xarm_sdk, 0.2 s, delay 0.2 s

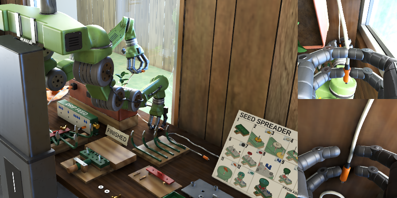R 608 -12 817, 0 0 -100, 95 32 0, 20, tips 18 -18 130, 18 18 130, -18 18 130, -18 -18 130. L 617 136 1082, 12 -28 -95, 99 2 12, 0, tips 17 5 129, 18 -5 129, -18 -11 129, -18 10 129. Base. Camera -740 -1334 1798, 64 66 -40, 72 -69 2
right.set_servo_cartesian([607.5, -12.3, 817.2, -180.0, -0.2, 108.8])
right.set_gripper_position(134)
right.move_thumb(18.4, -17.9, 130.3)
right.move_index(18.4, 18.0, 130.3)
right.move_middle(-18.4, 17.9, 130.3)
right.move_ring(-18.4, -17.7, 130.2)
left.set_servo_cartesian([616.5, 135.6, 1081.9, 172.9, 16.1, 89.1])
left.set_gripper_position(0)
left.move_thumb(17.5, 5.1, 129.2)
left.move_index(18.4, -4.8, 129.3)
left.move_middle(-18.4, -10.6, 128.6)
left.move_ring(-18.4, 10.1, 128.6)
base.move(0.0, 0.0, 0.0)

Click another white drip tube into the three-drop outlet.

right.set_servo_cartesian([607.6, -12.4, 816.9, -180.0, -0.2, 108.8])
right.set_gripper_position(64)
right.move_thumb(18.4, -12.6, 130.3)
right.move_index(18.4, 12.8, 130.3)
right.move_middle(-18.4, 12.4, 130.2)
right.move_ring(-18.4, -12.5, 130.2)
left.set_servo_cartesian([616.5, 135.5, 1082.0, 172.9, 16.1, 89.1])
left.move_thumb(18.3, -14.6, 111.6)
left.move_index(18.4, 25.4, 99.9)
left.move_middle(-18.4, 19.8, 102.1)
left.move_ring(-18.4, -20.9, 102.6)
base.move(0.1, -0.1, 0.0)
